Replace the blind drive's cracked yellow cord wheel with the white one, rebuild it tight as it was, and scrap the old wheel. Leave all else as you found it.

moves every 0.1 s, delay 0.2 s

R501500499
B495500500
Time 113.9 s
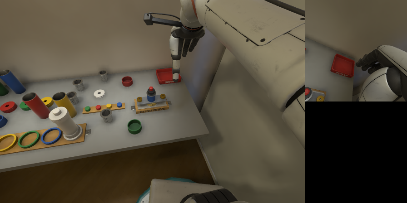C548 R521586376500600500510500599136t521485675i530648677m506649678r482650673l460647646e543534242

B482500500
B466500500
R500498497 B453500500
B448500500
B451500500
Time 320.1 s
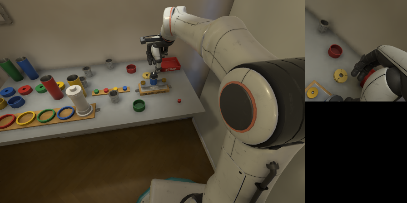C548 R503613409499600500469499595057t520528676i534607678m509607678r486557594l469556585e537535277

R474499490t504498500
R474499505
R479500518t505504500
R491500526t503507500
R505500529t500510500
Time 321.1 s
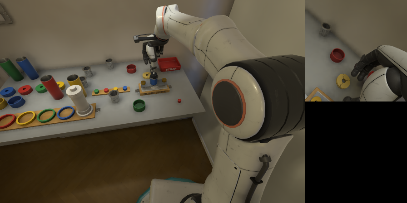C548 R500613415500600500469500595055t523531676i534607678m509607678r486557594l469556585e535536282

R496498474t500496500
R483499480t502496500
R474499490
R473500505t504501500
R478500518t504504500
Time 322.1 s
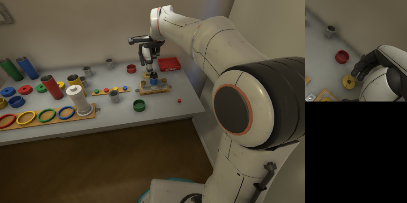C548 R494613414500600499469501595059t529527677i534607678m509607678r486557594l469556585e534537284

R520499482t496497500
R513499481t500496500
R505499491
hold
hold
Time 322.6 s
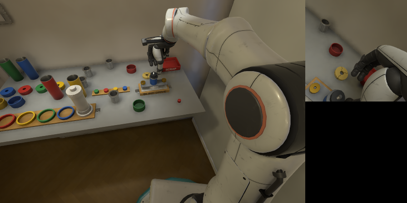C548 R504613410499600501469499595058t520527676i534607678m509607678r486557594l469556585e537535278

R501499499500499500500m500499499
R500499499500492500500t501504500i500495500m500494499
R499500497500485500500m500495500
R499500488500482500500t501504500i500495500m500496500
R499500479500481500500t500503500i500496500m500496500
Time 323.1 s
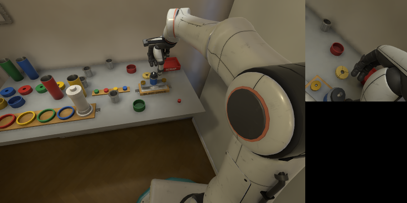C548 R504613409500600500462500592054t521528676i534604678m509603677r486557594l469556585e537535279

R496500476500482500500t500503500i500496500
R493501479500482501500t500503500
R493500486500482501500t500499500i499500500m499500500
R497500493499483500500t500503500i500498500m500498500r500500498l501500499
R499500498499489500500t500501500i500500501m500500501r499500500l501500500
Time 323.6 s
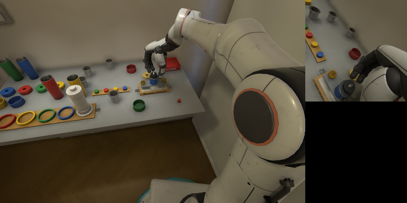C548 R501614399500600501430499571044t521533676i534598678m509598678r486557594l469556585e538535276

Rt500503500i500499500m500499500l500500499
Rt500508499i500496499m500496499r500500497l500500497
Rt500501501i500500499m500501500r501500500l500499500
Rt500500501i500498500m500498500r500500501
Rt500503501i500493501m500494501
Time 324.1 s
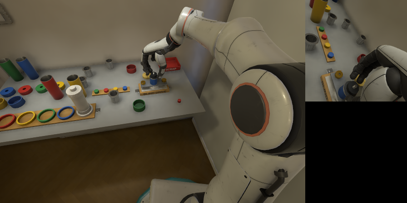C548 R500614399500600501423500564036t522539676i534595677m509596677r486557592l470556583e538535279

Ri500490501m500490500
Rt500506500i500495500m500495500l501501500
Rt500506500i500498500m500496500
Rt501513497i499493498m500495498r500500498l500501499
Rt502524492i498486496m499489495r500500496l500500496
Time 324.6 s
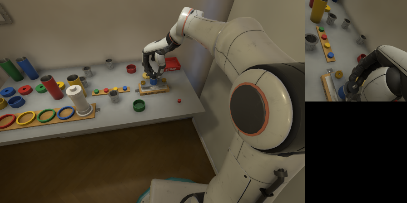C548 R500614399500600500423500564026t522542677i534589679m509589678r486557593l470556584e538535279

Rt503529490i498484495m499487494r500500496l501500496
Rt502524492i498486495m500489495r500500496l501501496
Rt502523493i498487496m500490496r500500496l501501496
Rt502522493i498488496r500501496
Rr500501496l500501497
R501498499500502500500m499491496r500501496l500501497
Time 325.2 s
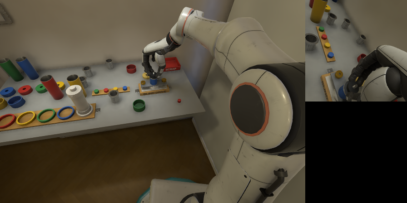C548 R500614399500600500423500564024t522543677i534588678m509588678r486557587l470557578e538535279

R501498499500512500500t502522493r500501496l500501497
R500499498500522500500
R501499498500526500500t503523493i497488496m500490496r500501497l500501498
R501499499500526500500t505525492i497488496m500488495r499502498l500501498
R501499499500526500500t506525492i497487496m500487495
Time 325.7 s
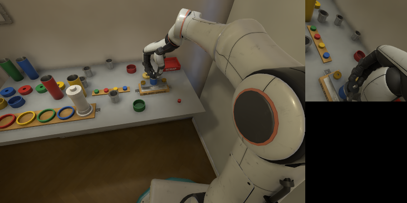C548 R500614399500600500439500579023t519543676i534587678m508589678r486558582l469558574e538534273

R501499499500525499500t506526492r499502499
R501499499500525499500t506523493i498488496m499488495r500502499
R501499499500525499500t506520494i498490497m499489496
R501499499500526499500t506517495i498491497m499491496
R501499499500528500500t506519495i498491497m500489496
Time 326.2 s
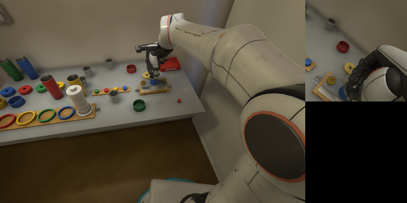C548 R500614399499600500482500598023t520544676i534586678m509589678r486561579l469559572e537533268

R502499499500528500500t506523493i497489496m500486495
R502499499500520499500t506521494i498490497m500487495
Rt507523492i497489496m499485494
Rt508526492i497488496m499484494
hold
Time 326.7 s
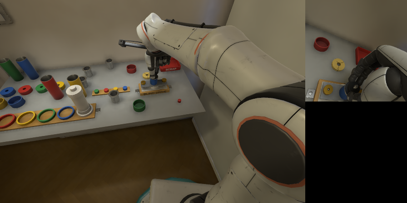C548 R500614399499600501523500597022t519544676i534586678m509590678r486561579l469559572e535533269

Rt507522493i497489496m499486494
R502498499t503509498i499496499m500494498
Rt500499500i500501500m500501500
Rt500499500i500501500
R502498499t500499500i500501500m500502500
Rt500498500i500502500m500502500
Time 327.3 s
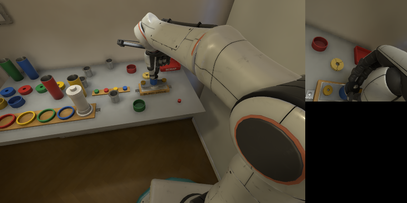C548 R500614399500600500523500597026t519542676i535588678m509592678r486561579l469559572e535534270

R502498499t500496500i499504500m500504500r500500501l500500501
R502492499t501491500i499511500m500506500r500499502l500499502
R502484498500499500500t502494500i499511499r500497508l501497507
R507480494500496500500i499507500r500498505l501498505
R515482489500494500500i500501500r500498509l501498507
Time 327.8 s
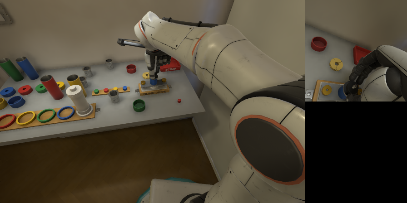C548 R500612399500600500524500597040t520536676i534596678m509597678r486560581l468558574e536533269

R524493484500491501500i500498500r500499507l501499506
R531506480500487500500i500498500r500499506l501499505
R533517480500485500500
R532521480500485500500r500500501
R532524480500485500500
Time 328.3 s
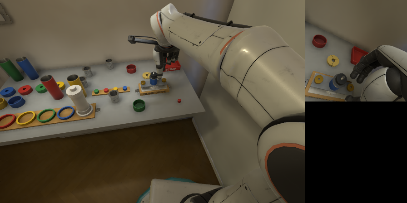C548 R513610390500600500503500600043t521534676i534599678m509598678r486557593l470555584e540532257

R531524480500484500500l500500501
R530525481500485500500
R529524481500487500500
R525521484500490500500
R521517487500493500500
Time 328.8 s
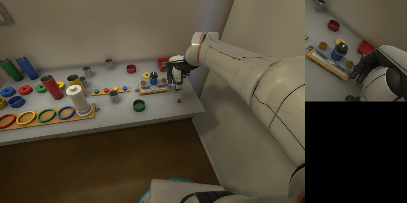C548 R528623381500600501478499597043t521534676i534598678m509598678r486557593l469555585e540533248

R513510492
R505503497
hold
hold
hold
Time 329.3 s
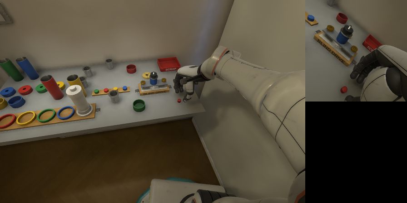C548 R535629376499600501470499595043t521534676i534598678m509598678r486557593l469555585e539533248

hold
R496509497t500503500i500496500m500495499
R492518496t500504500i500495500m500494499
R493520497i500495500m500495500
R498514499500499500500t500503500i500495500m500496500
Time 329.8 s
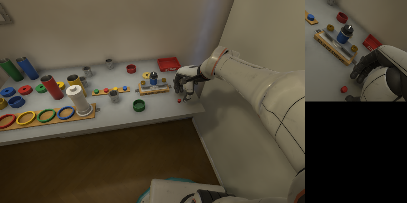C548 R534631376499600500470499595039t521536676i534596678m509596678r486557593l469555585e539533248

R500508499t500503500i500495500m500496500
R501503499500500500500t500503500i500495500m500495500
R500500499t500504500i500495500m500496500
Rt500504500i500495500m500495500
Rt500504500i500495500m500495500
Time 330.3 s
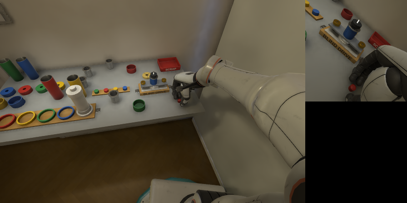C548 R533636375500600500469500595027t521540676i534588678m509588678r486557593l469555585e539533250

Rt500504500i500495500m500495500
Rt500505500i500495500m500495500
Rt500505500i500495500m500495500
Rt500505500i500495500m500495500
Rt500505500i500494500m500495500
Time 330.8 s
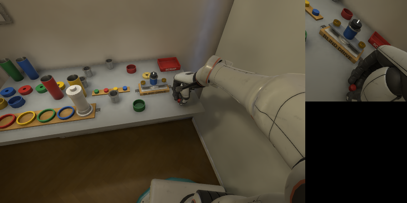C548 R533636375500600500469500595014t521545677i534580678m509581678r486557593l469555585e539533250

Rt500501500m500498500
Rt500506499i499498499m500499499l501500499
Rt501511497i499497498m499497498r500500496l501501496
Rt501515495i498496497m499495497
Rt501513496i499495498r500500496l501501496
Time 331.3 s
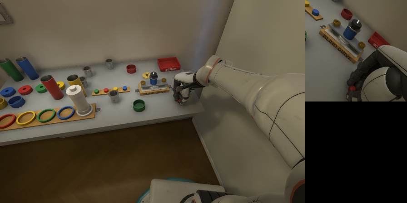C548 R533636375500600500469500595009t521547677i534576679m509577678r486557593l470555584e539533250

Rt501513496i498492497m500493497r500500496l501501496
R500499500t501512497r500500496
R500492500r500501496l500501497
R499484501r500501496l500501497
R494472504
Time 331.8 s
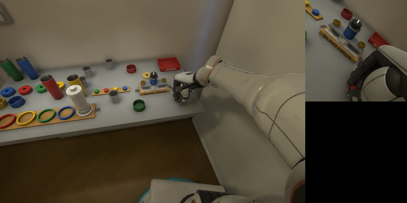C548 R533636375500600500469500595006t522549676i534576678m509577678r486557586l470557578e539533249

R488464508r499501496l500501497
R480461514
R474463518
R470466522r500502498l500501499
R467468524
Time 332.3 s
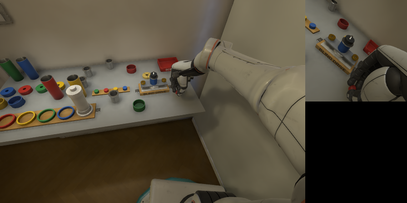C548 R526620380500600500469500595006t522549677i534576678m509577678r486559581l469559573e540533249

R465472524
R464474525
R467482523
R471490521
R480502514
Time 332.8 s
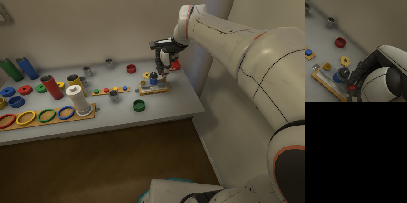C548 R506604395501600500469501595006t522549677i534576678m509577678r486560580l469560573e539533263

R491510507
R497508502
R501503499
hold
hold
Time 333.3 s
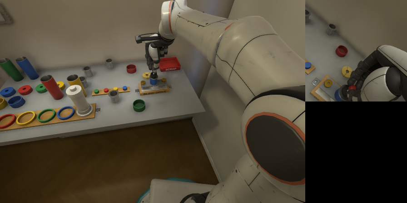C548 R500606399500600500469500595006t522549677i534576678m509577678r486560580l469560573e538533268

R501500500
R500501501
R500503500
R500504499
R501505499
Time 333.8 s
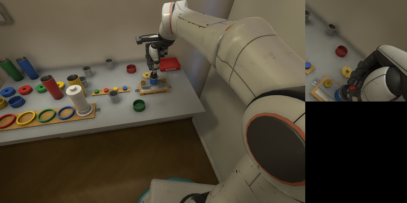C548 R500607399500600500469500595006t522549677i534576678m509577678r486560580l469560573e538533268

R501504499
hold
hold
hold
R501500499t500507498i499497499m500497499
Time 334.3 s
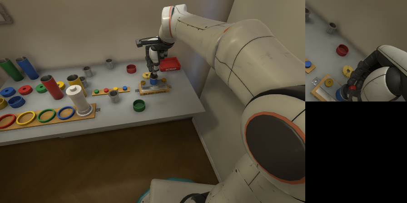C548 R500609399500600500469500595006t522549677i534576678m509577678r486560580l469560573e538533268

R501501499t500499500i500499500m500499500
Ri500501500m500501500
Rt500499500i500501500m500502500
R500498499t500498500i500502500
R500497499t500497500i500503500m500503500
R501493499t500496500i500509500m500509500r500500504l501497503
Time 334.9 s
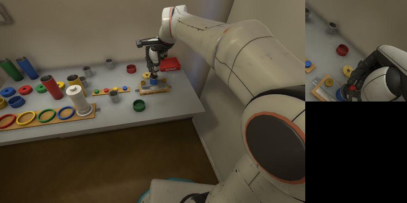C548 R500609399500600500469500595012t521546677i534579678m509579678r486560580l469560573e538533268

R502489498t500498500i500507500m500508500r500498505l500498504
R502489497t500501500m500505500r500496506l501497508
R502492497t500503500r500498508l500499505
Rm500499500r500500506
R501497499r500501505l501500502
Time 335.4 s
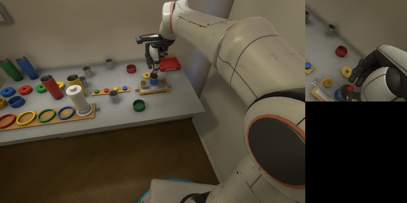C548 R500605398500600500469500595020t521546677i534586678m509587678r486557589l469556580e538533267

Rr500500503l501500502
Rr500500503l501500502
Rt500503500i500496500m500497500r500499502l501499503
Rt500506500i500494500m500495500
Ri500494500m500494500
Rt500505500i500494500m500494500
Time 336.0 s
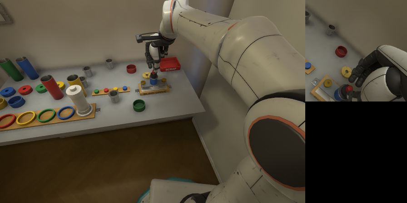C548 R500605398500600500469500595015t521548677i534584678m509585678r486557594l470555584e538533267

Rt500505500i500494500m500494500
Rt500505500i500494500m500494500
Rt500505500m500495500
R501500499t500504499i499496499m500497499
Rt501514495i498492497m499493496r500501497l500501498
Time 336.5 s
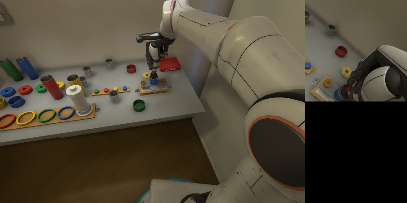C548 R500605398500600500469500595000t522557677i534574679m509574678r486557594l470555585e538533267

R501501499t502521492i497490496m499490495r500500496l500500496
R501502499t502519493r500500496l501501496
R500504499t501510497i498495498m500495498r500500496l501501496
R500505499t500501500i500499500m500499500r499500496l501501496
R501507499t500500499i501500500m500501500r499500496
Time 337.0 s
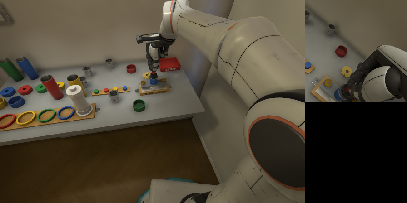C548 R500606398500600500469500595000t521561676i533572678m509572677r486557590l470556580e538533267

R501510499t501505498i500497499m500499500r500501497l500501497
R500512499i499496499m500499500r500502499l500501500
R500515499r500501501l500500502
R499517499r500500503l500499503
R499519499
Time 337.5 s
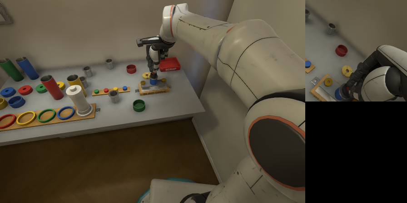C548 R501608399500600502469498595000t521558676i534571678m508570676r486558586l470557577e538533267

Rl501499502
R500519498r500500501
hold
hold
R500513499t501505499i499500500m501502501r499500501
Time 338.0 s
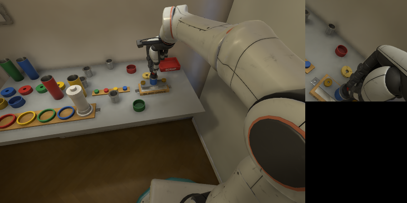C548 R500608399500600502469498595000t521558676i534571678m508570676r486558589l470556580e538533267

R500507499t500499500i500506500m501508501r500500502l500500502
R499503499t500492500i501515502m501513501r500500503
R499500499t500489501i501515502m500515502r500500503l500500503
R499500501t500489501i501513501m501515503r500500503
R498502502t500495500i499508499m501512503l500500502
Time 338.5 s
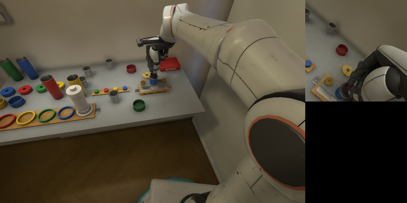C548 R501607398500600500469500595007t521551676i534581679m508578676r486557592l470556583e538533267

R500505501t500499500i499501499m500502501
R501507500i499499500m500498500
Ri500498500l501500500
hold
Ri500499500
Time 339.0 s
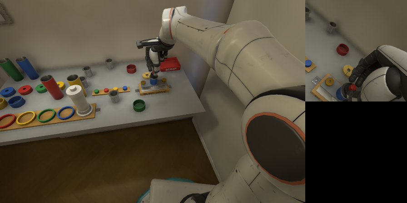C548 R500610399500600500469500595018t521547677i533587678m509586678r486557594l469556585e538533268

R500500499
Rt500503500i500497500m500496500
Rt500506500i500494500m500494500
Ri500494500m500494500
Rt500501500i500494500m500494500
R501500499t500500499i500494499m500499499
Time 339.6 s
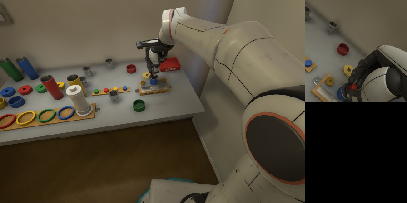C548 R500610399500600500469500595010t521550677i534581679m509581679r486557594l470556584e538533268

Rt500505498i500498499m500497498
Rt500508498r500500497l500500497
Ri499499499r500500496l500500496
Rt500506499i499498499r500500496
Ri499497499m499497499r500500496l500501497
Rr499501497
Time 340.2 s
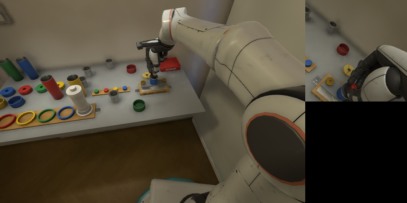C548 R500610399500600500469500595008t521551677i534580678m510580678r486557590l470556581e538533268

hold
hold
R501498500
R501497500
R501496499
R501495499
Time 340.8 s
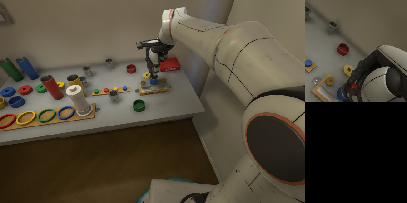C548 R500610399500600500469500595008t521551677i534580678m509580678r486558587l469557579e538533268

hold
hold
hold
Rt500503499i500498499m500499499
R501497499t500501500i500501500m500501500
Rt500499500
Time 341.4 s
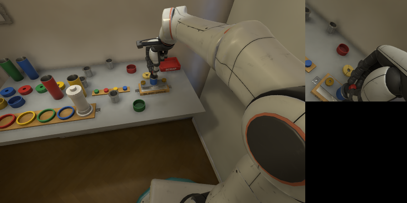C548 R500609399500600500469500595008t521550677i534580678m509580678r486558587l469557579e538533268

Rt500498500i500502500m500502500
Rt500498500i500502500m500502500
R500498499t500497500i500503500m500503500
R500491499t500493500i500508500m500508500r500500503l500499502
R500483501t500489500i500513500m500513500l500500502
R499477509t500485500i500516500m500516500r500499504l500500502
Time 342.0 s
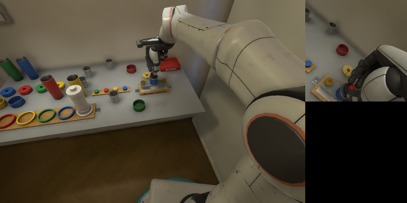C548 R500608399500600500469500595018t521546677i534585678m509585678r486558588l469557579e538533267

R496479518499502500500t500484500i500517500m500517500r500500503l501500502
R493488531499504500500t500483500i500517500m500517500r500500503l501500502
R490500539500505500500t500487500i500513500m500513500r500500502l501500502
R490512541501505500500t500492499l501499502
R490520538501505500500
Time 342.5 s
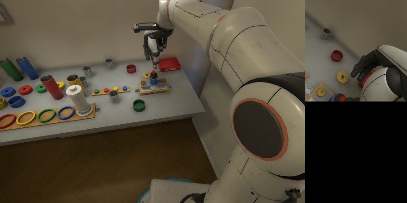C548 R497600411500600499474501596068t521522677i534611678m509612678r486557593l469556583e535536280

R492531531501506500500
R495538522501506500500
R497544515502506501500
R498543509502505501500
R499537504501503500500
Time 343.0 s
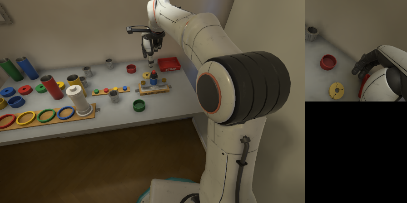C548 R493617426500600499484501599074t521519676i534614678m509614678r486557594l470556584e530542295

R500528501501502500500
R501515499
hold
hold
hold
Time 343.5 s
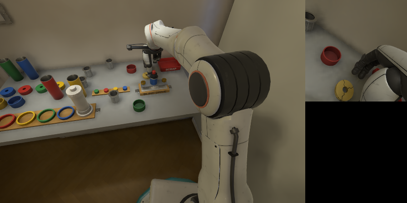C548 R493630428500600500487500599074t521519676i534614678m509614678r486557594l470556584e529543298

R496508497t500504501i500497500m500496500
R493516496t500506501i500495500m500494500
R494518496t500506500i500495500
R498513498t500505500i500494500m500494500
R500507499t500504500i500494500m500494500
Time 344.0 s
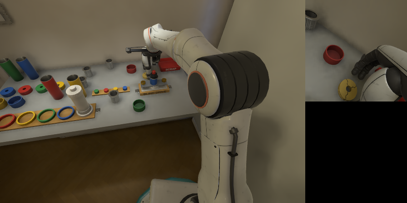C548 R491635427500600500487500599065t521523677i534610678m509609678r486557594l470556584e528544298

R501502499t500504500i500494500m500494500
Rt500505500i500494500m500494500
Rt500506500i500494500m500494500
Ri500494500m500494500
Rt500507500i500494500m500498500
